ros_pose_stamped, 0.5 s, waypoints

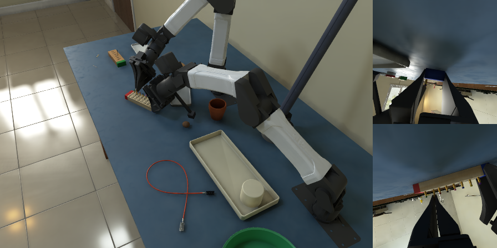R 373 -392 843, 75 42 -51, -45 89 7, 3. L 331 -287 814, 40 -59 -70, 84 55 1, 40. Camera 567 536 1530, -29 -67 -69, -92 40 0
right_pose: {position: {x: 0.3725, y: -0.3915, z: 0.8426}, orientation: {x: -0.183, y: 0.849, z: 0.144, w: 0.474}}
right_gripper: {position: 0.0030}
left_pose: {position: {x: 0.3312, y: -0.2874, z: 0.8137}, orientation: {x: 0.441, y: 0.810, z: -0.180, w: 0.342}}
left_gripper: {position: 0.0395}

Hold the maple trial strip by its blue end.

right_pose: {position: {x: 0.3716, y: -0.3948, z: 0.8437}, orientation: {x: -0.177, y: 0.849, z: 0.143, w: 0.477}}
right_gripper: {position: 0.0000}
left_pose: {position: {x: 0.3311, y: -0.2873, z: 0.8137}, orientation: {x: 0.440, y: 0.811, z: -0.180, w: 0.342}}
left_gripper: {position: 0.0295}
